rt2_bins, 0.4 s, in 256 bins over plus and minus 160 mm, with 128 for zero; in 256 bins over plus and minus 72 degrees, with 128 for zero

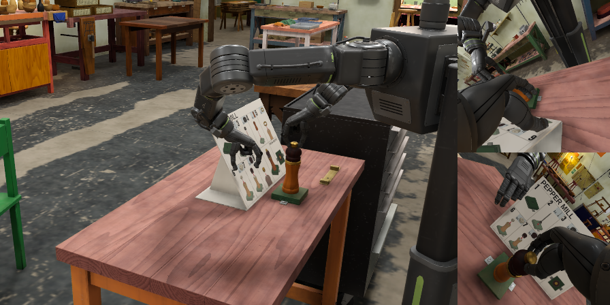R 395 107 184, 0 1 -100, 75 67 0, 20, tips 10 23 104, 20 55 105, 6 56 105, -8 34 48, -18 34 43. L 384 301 151, -10 -8 -99, 38 92 -11, 50, tips 12 -8 105, 20 -70 105, 5 -71 105, -8 -34 56, -18 -33 51. Base. Camera -707 1139 690, 77 -54 -34, -57 -82 4

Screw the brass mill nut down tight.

0 128 126 127 128 129 199 166 128 124 128 128 131 128 128 132 128 128 128 128 128 128 128 128 127 128 128 128 128 96 128 128 128 128 128 128 128 128 128 128 128 128 128 128 128 128 128 128
